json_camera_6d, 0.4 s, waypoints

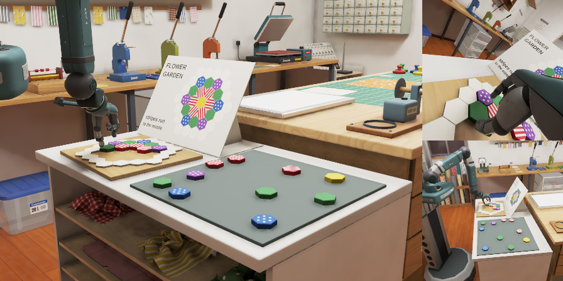R -305 -8 1398, 0 89 45, 36 -42 83, 33, tips 15 13 124, 15 80 126, 6 43 74. Base. Camera 399, -1 -97 -25
{"arm": {"position": [-0.305, -0.008, 1.398], "rotation": [-0.932, -0.161, 0.326, 0.364, -0.422, 0.831], "gripper": 0.033, "thumb": [0.015, 0.013, 0.124], "index": [0.015, 0.080, 0.126], "middle": [0.006, 0.043, 0.074]}, "base": [0.000, 0.000, 0.000]}

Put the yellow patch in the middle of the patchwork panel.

{"arm": {"position": [-0.178, -0.001, 1.337], "rotation": [-0.835, -0.145, 0.531, 0.545, -0.351, 0.761], "gripper": 0.033, "thumb": [0.015, 0.014, 0.124], "index": [0.015, 0.079, 0.126], "middle": [0.006, 0.043, 0.073]}, "base": [0.000, 0.000, 0.000]}
